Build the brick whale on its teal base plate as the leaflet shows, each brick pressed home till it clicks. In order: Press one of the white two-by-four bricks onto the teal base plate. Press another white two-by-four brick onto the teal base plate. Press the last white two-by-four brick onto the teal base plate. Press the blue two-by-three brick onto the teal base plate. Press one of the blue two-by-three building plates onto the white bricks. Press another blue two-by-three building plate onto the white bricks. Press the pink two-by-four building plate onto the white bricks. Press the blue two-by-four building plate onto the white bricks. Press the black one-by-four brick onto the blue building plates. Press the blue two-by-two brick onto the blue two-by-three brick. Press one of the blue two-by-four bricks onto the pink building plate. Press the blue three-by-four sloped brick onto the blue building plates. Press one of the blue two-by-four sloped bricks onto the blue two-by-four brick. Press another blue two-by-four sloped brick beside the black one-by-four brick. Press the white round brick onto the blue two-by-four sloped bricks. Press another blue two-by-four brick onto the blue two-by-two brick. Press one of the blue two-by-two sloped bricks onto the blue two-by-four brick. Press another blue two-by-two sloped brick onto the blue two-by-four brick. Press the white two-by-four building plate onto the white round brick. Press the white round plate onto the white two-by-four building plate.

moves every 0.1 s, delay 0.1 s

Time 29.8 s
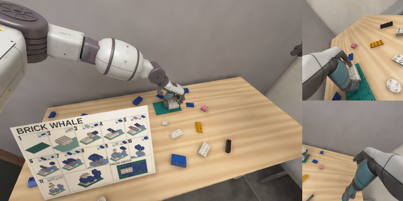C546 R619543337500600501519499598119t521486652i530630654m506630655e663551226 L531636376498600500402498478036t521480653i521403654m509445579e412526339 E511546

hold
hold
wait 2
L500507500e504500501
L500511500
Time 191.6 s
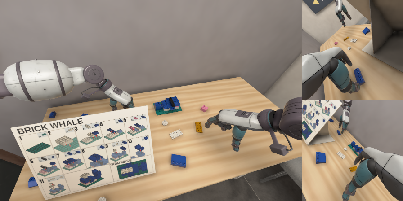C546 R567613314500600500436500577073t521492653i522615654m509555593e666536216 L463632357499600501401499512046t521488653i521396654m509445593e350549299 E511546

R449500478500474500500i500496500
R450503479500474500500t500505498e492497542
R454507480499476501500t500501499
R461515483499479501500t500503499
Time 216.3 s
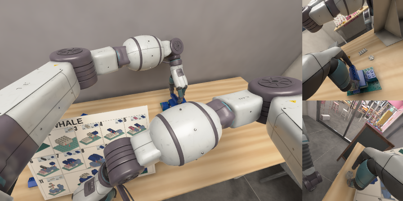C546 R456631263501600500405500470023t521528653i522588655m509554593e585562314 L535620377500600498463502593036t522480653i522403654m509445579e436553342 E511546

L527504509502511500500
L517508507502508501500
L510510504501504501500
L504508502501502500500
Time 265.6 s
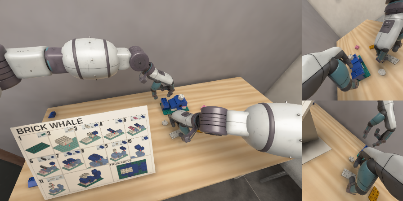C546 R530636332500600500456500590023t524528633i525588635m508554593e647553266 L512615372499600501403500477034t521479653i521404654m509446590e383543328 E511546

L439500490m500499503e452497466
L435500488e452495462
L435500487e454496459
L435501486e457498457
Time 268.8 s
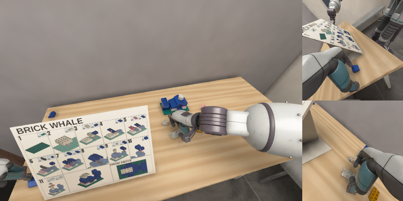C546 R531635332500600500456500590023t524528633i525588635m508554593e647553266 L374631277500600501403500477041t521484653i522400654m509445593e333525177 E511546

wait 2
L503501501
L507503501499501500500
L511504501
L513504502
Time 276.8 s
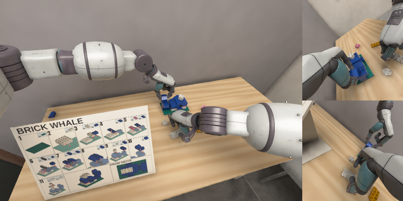C546 R531636332500600500456500590023t524528633i525588635m508554593e647553266 L518622378500600499402500479014t521466653i523421654m509444578e390546330 E511546

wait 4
L501500501500498500500
L501501501500495501500
L501501500500495501500
L501501500501496501500
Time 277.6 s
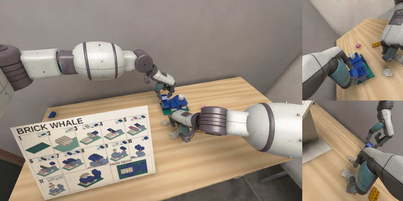C546 R531636332500600500456500590023t524528633i525588635m508554593e647553266 L518622378499600500403499475014t521466653i523421654m509444578e390546330 E511546

hold
L500502499500499500500
L500503500
L500504500
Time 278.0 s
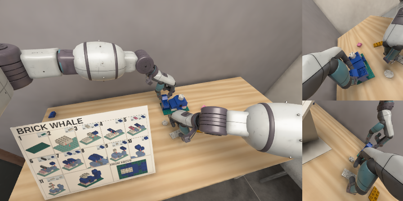C546 R531636332500600500456500590023t524528633i525588635m508554593e647553266 L518622378499600500404499472014t521466653i523421654m509444578e390545331 E511546

L500504500
hold
hold
L500501500
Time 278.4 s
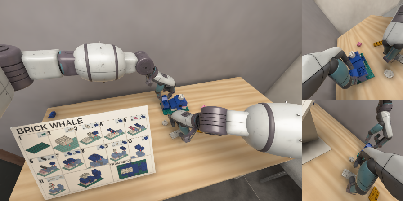C546 R531636332500600500456500590023t524528633i525588635m508554593e647553266 L518624378499600500404499472014t521466653i523421654m509444578e390546331 E511546

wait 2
L500506500t503476493i504524491
L500511500t503475493i504525491e502501501
L500513500
L500513500t504475493
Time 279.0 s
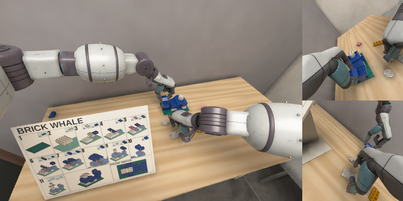C546 R531636332500600500456500590023t524528633i525588635m508554593e647553267 L518625378499600500404499471014t521467653i523421654m509444578e390546331 E511546

Lt502474492
L499513500
L499510500
L499507500
hold
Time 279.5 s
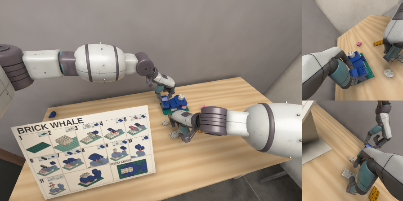C546 R531636332500600500456500590023t524528633i525588635m508554593e647553267 L518625379499600501404499471014t521466652i523421654m509444578e390546331 E511546

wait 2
L500504500t503474492i504525491
L500501500t502480495i503520494
L500500500t501493499i501507499
Lt500500499i500499500
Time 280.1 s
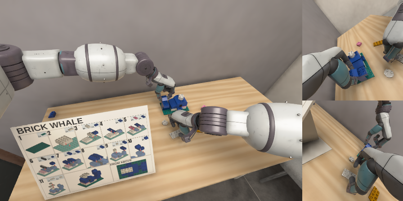C546 R531636332500600500456500590023t524528633i525588635m508554593e647553266 L518624378499600500404499471014t521467653i523421654m509444578e390546331 E511546

Lt500501500
hold
Lt500501500i500500499
Lt500502500i500498500
Lt500503500i499497500
L500499500t500502500
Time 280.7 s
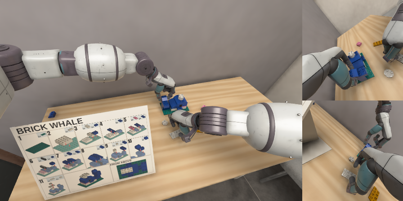C546 R531635332500600500456500590023t524528633i525588635m508554593e647553266 L518624378499600500404499472018t521470653i523418654m509444578e390546331 E511546

L500492500t501500500i499498500m500501504
L499484500t501501500i500497500m500501507
L496475499500499500500i499497500m500500507
L491472499500497500500i500497500m500500508e490483496
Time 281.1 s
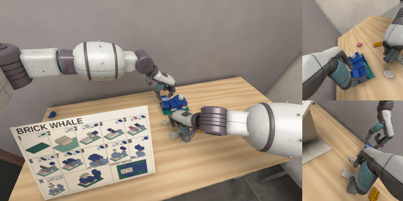C546 R531636332500600500456500590023t524528633i525588635m508554593e647553266 L518622378499600500404499472021t521471653i523416654m509444580e390544330 E511546

L478479498500494500500m500501506
L464491496500491500500m500501505
L450499494500488500500m500501504
L441500494500485500500e452495467
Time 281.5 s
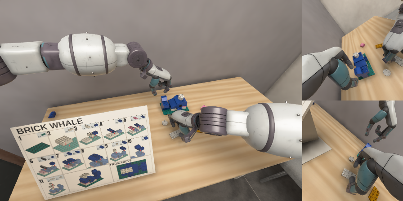C546 R530636332500600500456500590023t524528633i525588635m508554593e647553266 L511613377499600500406499465023t522472653i523412654m509445590e380540326 E511546

L436500493499483500500e452494463
L436499493499483500500e454496460
L436500493500484500500e456498457
L436500493500484500500e459498455
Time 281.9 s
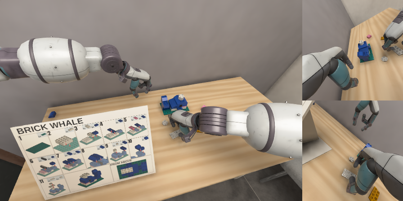C546 R531636332500600500456500590023t524528633i525588635m508554593e647553266 L482613374499600500418499442022t522472653i523412654m509446593e360538310 E511546

L436501493500483500500e463500454
L436500494500483500500e466499453
L436501493499484501500e469498453
L436500493499484501500e472499452
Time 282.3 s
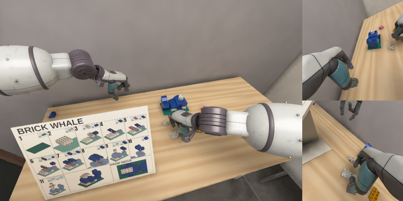C546 R531636332500600500456500590023t524528633i525588635m508554593e647554266 L455613372500600500435500424022t522472653i523412654m509446593e343538290 E511546

L436500493500483501500e475498452
L436500493500483500500
L437500493500484500500
L436499493500484501500
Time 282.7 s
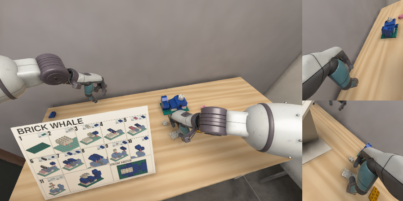C546 R531636332500600500456500590023t524528633i525588635m508554593e647554266 L427613368500600500456500410022t522472653i523412654m509446593e332537269 E511546

L436500493500483501500
L436500493500483500500
L436500493500483500500e492498461
L437501493500483501500e493500465
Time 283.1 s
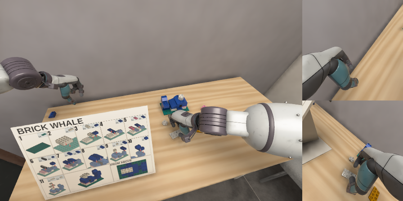C546 R531636332500600500456500590023t524528633i525588635m508554593e647554266 L403613366500600500477500403022t522472653i523412654m509446593e326535249 E511546

L440504494500484501500e495501470
L445508494500486501500e496499475
L452518495500488501500e497501482
L460528496500489500500e499500490
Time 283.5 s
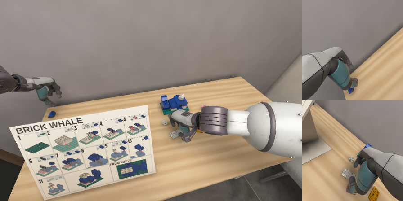C546 R531635332500600500456500590023t524528633i525588635m508554593e647553266 L373614363500600500504500400022t522472653i523412654m509446593e323535235 E511546

L467534497500491500500
L475533497500494501500
L484526498500496501500
L490516499501497501500
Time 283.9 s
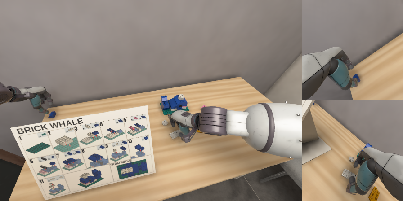C546 R531636332500600500456500590023t524528633i525588635m508554593e647553266 L359627361500600499517499401022t522472653i523412654m509446593e323535233 E511546

L495507499
hold
L500499500500500500500
hold
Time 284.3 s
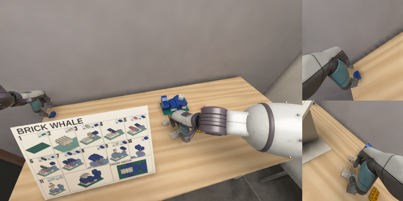C546 R531636332500600500456500590023t524528633i525588635m508554593e647553266 L356632361500600500519500402022t522472653i523412654m509446593e323535234 E511546

hold
L500507501
L499513501
L499516501
L500516500
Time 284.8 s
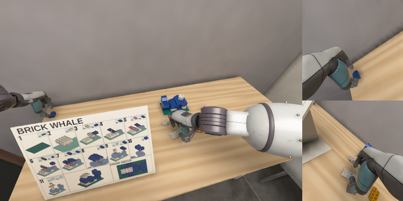C546 R531636332500600500456500590023t524528633i525588635m508554593e647553266 L356634361500600500520500402022t522472653i523412654m509446593e323535235 E511546

L501513500
L500509500
hold
hold
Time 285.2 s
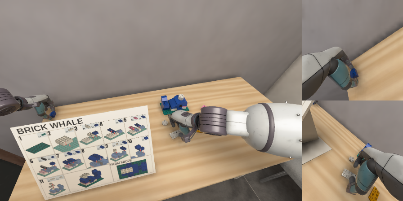C546 R531636332500600500456500590023t524528633i525588635m508554593e647553266 L356639361500600500519500402022t522472653i523412654m509446593e324535238 E511546

hold
Lt500498500i500502500
Lt500496500i500504500
hold
Li500504500
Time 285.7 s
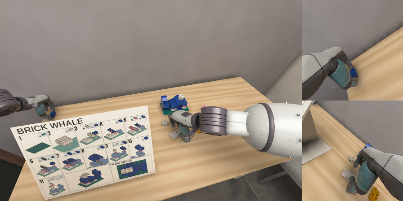C546 R531636332500600500456500590023t524528633i525588635m508554593e647553266 L356640361500600500519500402020t522470653i523414654m509446593e324535238 E511546

Lt499498500i500504500
Lt499498500
Lt500497500i501504500
hold
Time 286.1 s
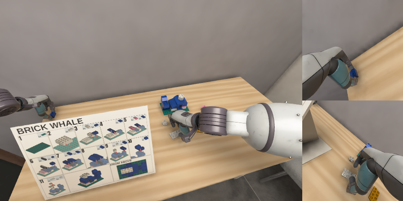C546 R531636332500600500456500590023t524528633i525588635m508554593e647553266 L356640361500600500519500402015t521468653i523418655m509446593e324535238 E511546

Lt501490498i501511497m500500497
Lt502481495i503519494m500501496
L500497500t502480494i503520493
L500489500t502478494i503520494m500500496
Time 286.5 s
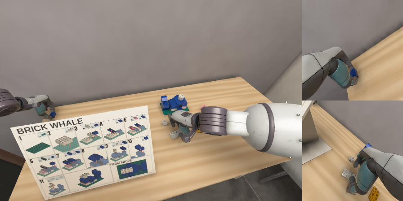C546 R531636332500600500456500590023t524528633i525588635m508554593e647553266 L356640361500600500519500402012t521466653i523420654m509447590e324535238 E511546

L503477500500501499500m500500496
L509464500500503499500m500500496e498501487
L521456501500506500500m500500496
L534454502500509500500
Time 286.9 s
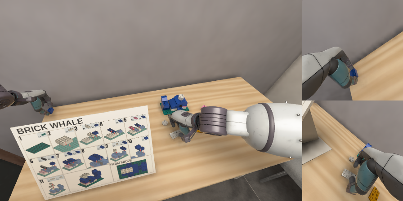C546 R531636332500600500456500590023t524528633i525588635m508554593e647553266 L357631361501600500517500402012t521466653i523420654m509447586e323535234 E511546

L548461502499512500500m500500496
L558472503499515500500
L563485504499517500500t503479494m500499497
L564495504499518500500
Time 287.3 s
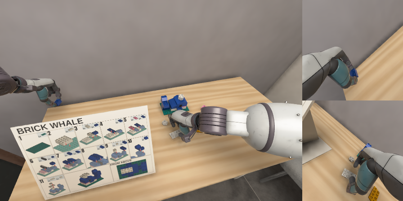C546 R531636332500600500456500590023t524528633i525588635m508554593e647553266 L380613362500600500497500400012t521466653i523420654m509447581e323534236 E511546

L564500504500518500500
L564500504500517499500m500498499
L565500503500517499500
L564500503500518499500
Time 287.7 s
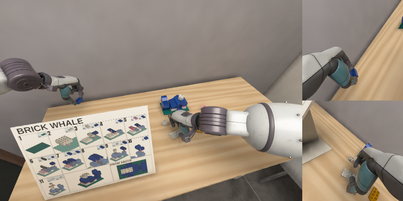C546 R531636332500600500456500590023t524528633i525588635m508554593e647553266 L408612364500600500471500404013t521466653i523420654m509444579e326535250 E511546

L564501503500518499500e513503544
L564500504500517499500e517501546
L565499504500517500500e520499549
L565501503500517500500
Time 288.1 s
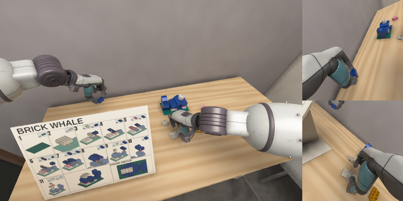C546 R531636332500600500456500590023t524528633i525588635m508554593e647554267 L435612365500600500447500415013t521466653i523420654m509444579e332537269 E511546

L564500503500517499500
L564500503500518499500
L564500503500518499500
L564501503500517500500e538500549
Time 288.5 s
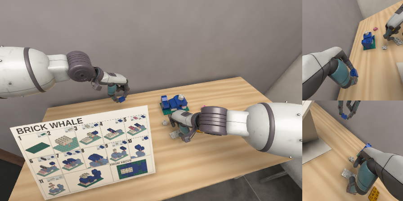C546 R531635332500600500456500590023t524528633i525588635m508554593e647553266 L463612366500600500426500432013t521466653i523420654m509444579e343538290 E511546

L564500503500517500500e540498547
L564499503500517499500e544500545
L561500503500516499500e543503540
L557499503500515499500e544504536
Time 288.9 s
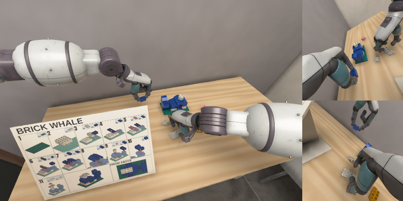C546 R531636332500600500456500590023t524528633i525588635m508554593e647553266 L491612367499600500412499453013t521466653i523420654m509444579e361538311 E511546

L551500502500514499500e540503530
L544500502500512499500e536501525
L535501501500510500500
L528503501500507500500
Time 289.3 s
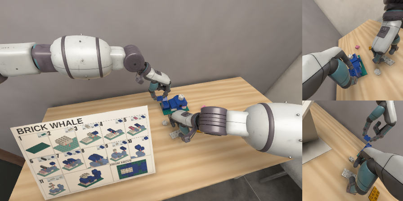C546 R531636332500600500456500590023t524528633i525588635m508554593e647553266 L512613368499600499404499472013t521466653i523420654m509444579e379539325 E511546

L520509501501505499500
L512518501500503499500
L506520501500502500500
L502515500
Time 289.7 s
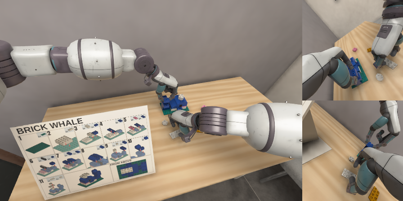C546 R531636332500600500456500590023t524528633i525588635m508554593e647553266 L519618368499600499402499478013t521466653i523420654m509444579e387542330 E511546

L500509500
L499504500
L500502500
hold
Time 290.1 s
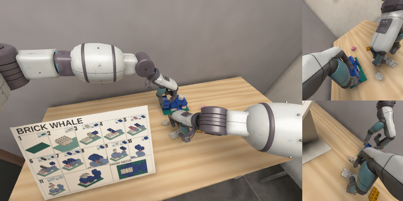C546 R531636332500600500456500590023t524528633i525588635m508554593e647553266 L520621368499600499402499479013t521466653i523420654m509444579e388545330 E511546

hold
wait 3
Lt504479494
hold
hold
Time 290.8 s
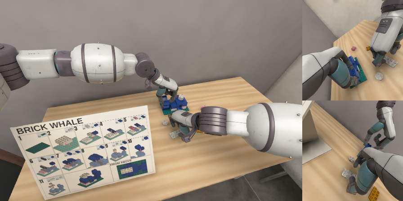C546 R531636332500600500456500590023t524528633i525588635m508554593e647553266 L520622368499600500402499479013t521466653i523420654m509444579e388545330 E511546

L500500501500498499500
L499500502500496499500
L499501501
L500502501501498500500e500497500
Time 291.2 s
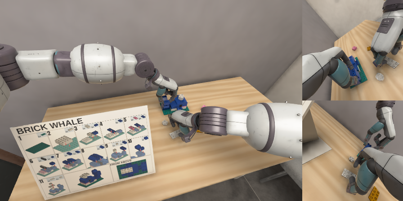C546 R531636332500600500456500590023t524528633i525588635m508554593e647553266 L520622369500600499403500476013t522466653i523420654m509444579e388545330 E511546

L500503500e500498500
L500503500
L500504500
L500502500
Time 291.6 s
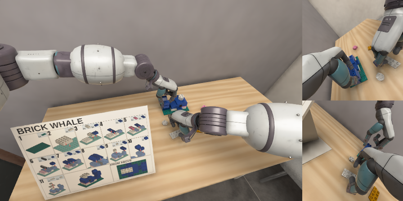C546 R531636332500600500456500590023t524528633i525588635m508554593e647554266 L519623369500600500403500474013t522466653i523420654m509444579e388545330 E511546

L500502500
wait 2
L500506500t503476493i504524492
L500510500t503475493
L500513500t503475492i504524492
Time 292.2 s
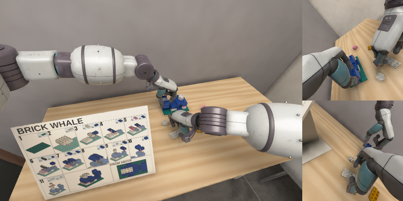C546 R531636332500600500456500590023t524528633i525588635m508554593e647554267 L520623369501600501403501474013t522466653i523420654m509444579e388545330 E511546

L500516500t502475492
hold
hold
L499512501
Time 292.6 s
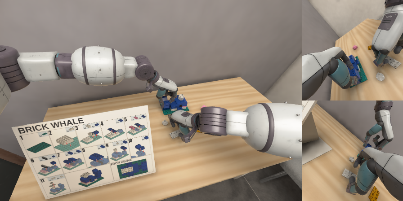C546 R531636333500600500456500590023t524528633i525588635m508554593e647554267 L520624370501600501403501474013t522466652i523421654m509444579e388546330 E511546

L499510500
L499509500
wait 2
L500503501
L500498501e501496501
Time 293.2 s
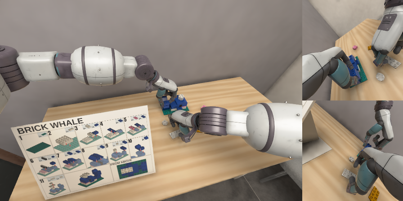C546 R531636333500600500456500590023t524528633i525588635m508554593e647554267 L520624369501600501403501474013t522466652i523420654m509444579e388546330 E511546

L500497501499501500500e501495501
L500498501499502499500
hold
hold
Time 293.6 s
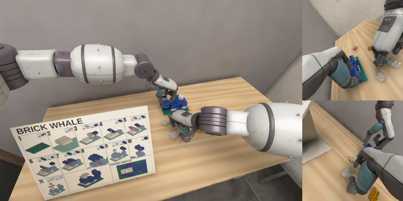C546 R531636332500600500456500590023t524528633i525588635m508554593e647553266 L520623369501600500403501476013t522466652i523420654m509444579e388545330 E511546

L500502500
L500504500
L500504500
L500503500
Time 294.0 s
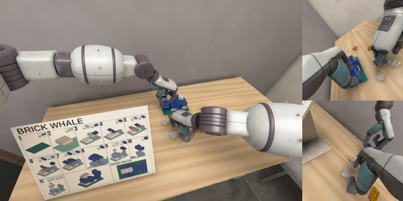C546 R531636332500600500456500590023t524528633i525588635m508554593e647553266 L520623369501600500403501476013t522466652i523420654m509444579e388545330 E511546

hold
hold
hold
L499506501
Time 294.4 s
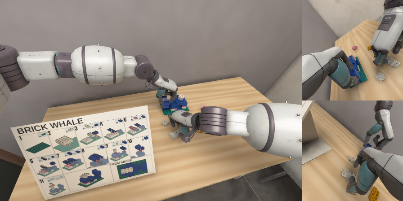C546 R531636332500600500456500590023t524528633i525588635m508554593e647553267 L520623369501600500403501476013t522466652i523420654m509444579e388545330 E511546

L499510501
L500513500
L500513501
hold
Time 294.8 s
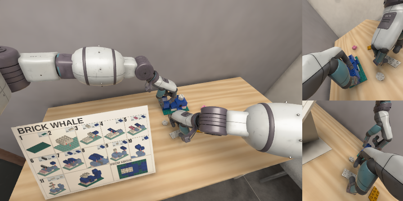C546 R531636333500600500456500590023t524528633i525588635m508554593e647554267 L520625370502600500403502476013t522466652i523420654m509444579e388546330 E511546

L499513501499501501500
L499510501
L500507500
hold
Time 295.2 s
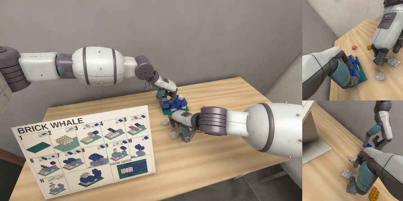C546 R531636333500600500456500590023t524528633i525588635m508554593e647554267 L520625370501600499403501477013t522466652i523420654m509444579e388547330 E511546

hold
hold
L500504501i504525491
L500500500t501480495i503519494
L500500500t500493499i501507499
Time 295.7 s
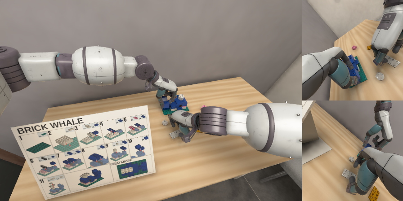C546 R531636332500600500456500590023t524528633i525588635m508554593e647553267 L520624370501600499403501477013t522466652i523420654m509444579e388546330 E511546

Lt500501500i500499500
hold
hold
Lt500500499i500500499
Lt500502500i499498500
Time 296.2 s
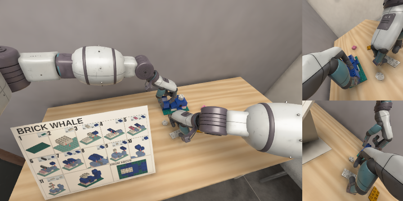C546 R531636332500600500456500590023t524528633i525588635m508554593e647553266 L520624369501600499403501477017t522468653i523418654m509444579e388546330 E511546

Lt500503500
L500499500
L500492500t500501500i500498500m500501504
L499484501i500498500m500502508e498490500
L495475503i500498500m500502509e493484498
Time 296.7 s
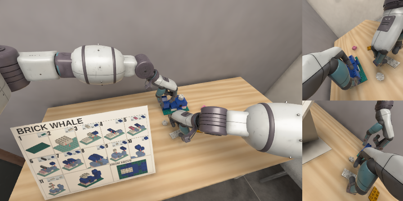C546 R531636332500600500456500590023t524528633i525588635m508554593e647553266 L520622369501600499403501477020t522470653i523416654m509445581e388546330 E511546

L488471505m499501508
L476477511t500500501m499500506
L465489516500500500500i500499500m500500503
L456497521m500499502e474499484
